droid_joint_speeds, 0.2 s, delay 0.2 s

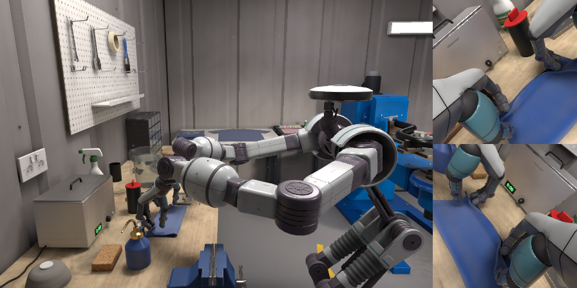R joints 105 14 -64 81 53 -82 31, 855 107 924, -10 -6 -99, 88 45 -12, 31, tips 22 32 153, 30 83 155, 6 84 155. L joints 115 51 -80 89 73 -67 25, 866 287 925, -11 3 -99, -96 23 12, 24, tips 22 -36 153, 30 -80 155, 6 -81 154. Torso joints 361. Base. Camera 594 1293 1472, 4 -97 -23, -100 -4 -1

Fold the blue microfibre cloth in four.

[0.04, 0.10, 0.09, 0.09, 0.11, 0.28, -0.36, 0.73, 0.000, 0.000, 0.000, 0.000, 0.000, 0.000, 0.000, 0.000, 0.000, 0.02, 0.17, 0.12, 0.29, -0.20, 0.15, 0.22, 0.79, 0.000, 0.000, 0.000, 0.000, 0.000, 0.000, 0.000, 0.000, 0.000, 0.000, 0.000, 0.000, 0.00]
